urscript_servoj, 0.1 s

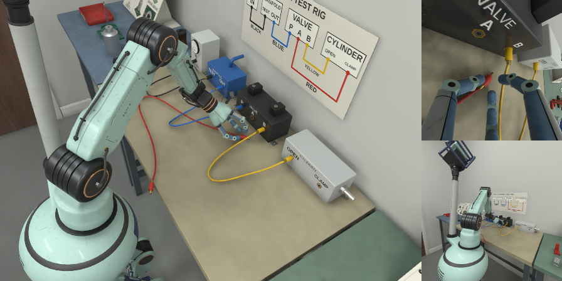R joints -33 42 104 96 -50 23, 543 151 37, 58 -48 -66, -31 -88 37, 29, tips 0 -23 146, 19 11 147, -19 11 147. Torso joints 280. Base. Camera 45 -589 924, 31 61 -73, 90 -43 2
servoj([-0.5674, 0.7273, 1.8078, 1.6746, -0.8727, 0.3993])
rq_move(203)
set_thumb([0.000, -0.023, 0.146])
set_index([0.019, 0.011, 0.147])
set_middle([-0.019, 0.011, 0.147])
set_torso([0.280])
set_base([0.000, 0.000, 0.0000])

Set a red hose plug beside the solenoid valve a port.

servoj([-0.5630, 0.7392, 1.8020, 1.6642, -0.8696, 0.4089])
rq_move(204)
set_thumb([0.000, -0.022, 0.146])
set_index([0.019, 0.011, 0.146])
